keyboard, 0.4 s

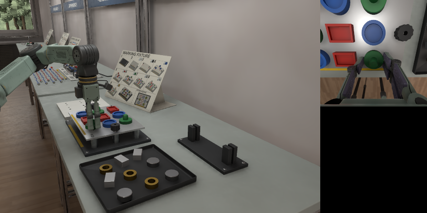R -255 362 927, 0 100 0, 48 0 -88, 50. Base. Camera 1305, 0 31 95, 100 0 0

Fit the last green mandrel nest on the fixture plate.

> f6 x10
